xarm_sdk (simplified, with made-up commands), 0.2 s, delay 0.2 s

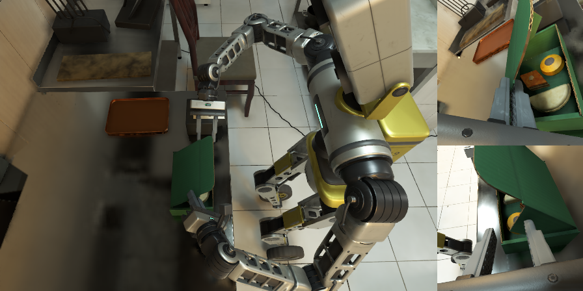R 400 -68 125, 7 81 -58, 99 -1 11, 37. L 441 130 131, 34 -87 -36, -67 4 -74, 4. Base. Camera 390 385 846, -3 -51 -86, -100 4 2
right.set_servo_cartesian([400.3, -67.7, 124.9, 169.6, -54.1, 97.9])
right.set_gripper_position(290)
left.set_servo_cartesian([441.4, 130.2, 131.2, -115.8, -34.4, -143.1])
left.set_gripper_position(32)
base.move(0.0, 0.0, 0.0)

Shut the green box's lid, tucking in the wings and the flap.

right.set_servo_cartesian([408.3, -54.8, 191.9, 167.8, -48.1, 98.2])
right.set_gripper_position(376)
left.set_servo_cartesian([437.1, 129.8, 124.7, -113.0, -31.0, -144.9])
left.set_gripper_position(37)
